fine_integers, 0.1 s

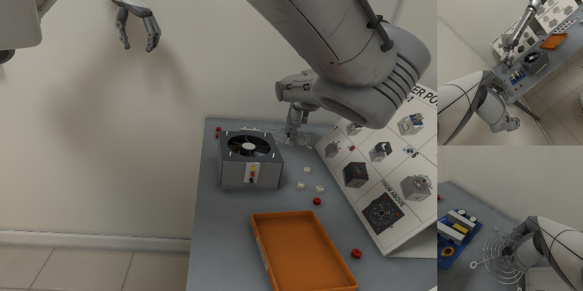R 760 -155 48, 4 3 -100, 86 52 4, 18, tips 16 33 134, 26 68 135, 7 68 135, -11 47 60. L 502 257 270, 0 0 -100, -56 83 0, 49, tips 13 -18 134, 25 -84 135, 6 -84 135, -11 -84 131. Base. Camera -1 -447 438, 69 52 -50, 63 -77 7
76012,-15492,4838,15347,27209,650,1825,1569,3319,13421,2551,6751,13536,658,6776,13538,-1071,4685,6029,50189,25702,27009,9168,-30032,57,4920,1331,-1847,13399,2477,-8389,13546,635,-8383,13517,-1127,-8437,13129,0,0,0

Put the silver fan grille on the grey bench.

75954,-15504,3220,15331,27140,654,354,1619,4422,13121,2462,6250,13403,607,6232,13341,-1070,4692,6030,50201,25699,26999,9163,-30026,72,4942,1310,-1820,13400,2473,-8389,13516,682,-8381,13526,-1131,-8388,13126,4,1,1
